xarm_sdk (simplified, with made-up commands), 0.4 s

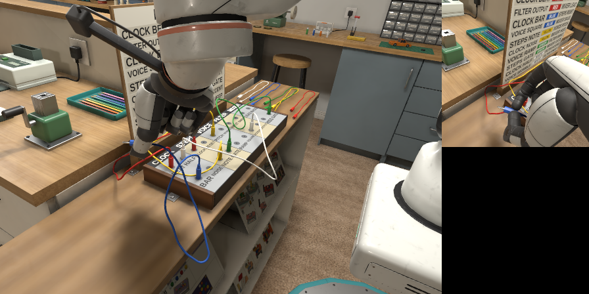R 556 257 151, 35 14 -93, 44 -90 3, 0, tips 25 53 155, 27 77 157, 9 64 89, -15 61 80, -31 60 72. Base. Camera 234 579 421, 40 -76 -51, -87 -50 6
arm.set_servo_cartesian([556.0, 256.7, 151.2, 178.2, -22.0, 26.9])
arm.set_gripper_position(0)
arm.move_thumb(25.2, 53.1, 154.8)
arm.move_index(26.8, 77.5, 157.0)
arm.move_middle(9.3, 64.0, 89.4)
arm.move_ring(-14.7, 61.3, 79.6)
arm.move_little(-31.1, 59.8, 72.2)
base.move(0.0, 0.0, 0.0)

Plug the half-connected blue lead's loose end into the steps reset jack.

arm.set_servo_cartesian([560.0, 238.1, 164.8, 175.1, -20.0, 44.6])
arm.move_thumb(25.3, 61.4, 150.8)
arm.move_index(27.7, 69.0, 152.5)
arm.move_middle(9.3, 63.9, 89.5)
arm.move_ring(-15.0, 61.7, 79.4)
arm.move_little(-30.5, 59.3, 72.4)
